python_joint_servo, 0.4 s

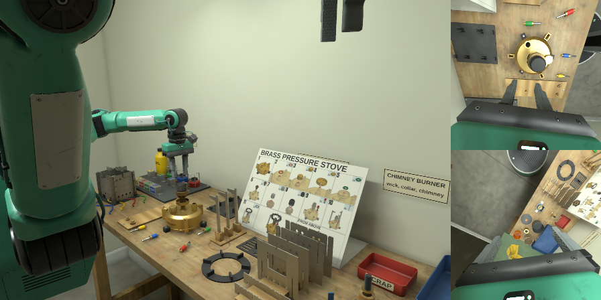R joints 3 147 6 66 -37 115 -149, 401 -534 601, 0 0 -100, 65 76 0, 110. L joints 105 52 -94 110 -79 94 -30, 535 245 190, 0 0 -100, -100 -3 0, 38. Torso joints 603. Base. Camera 36 -802 548, 55 80 -23, 82 -57 -4
right.servo_j([0.046, 2.560, 0.101, 1.159, -0.643, 2.007, -2.595])
right.gripper.move(0.110)
left.servo_j([1.825, 0.906, -1.635, 1.928, -1.371, 1.640, -0.521])
left.gripper.move(0.038)
torso.move(0.603)
base.move(0.000, 0.000, 0.000)

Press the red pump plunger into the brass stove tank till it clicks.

right.servo_j([0.046, 2.559, 0.101, 1.162, -0.643, 2.005, -2.594])
left.servo_j([1.755, 1.032, -1.693, 1.806, -1.473, 1.578, -0.650])
left.gripper.move(0.035)
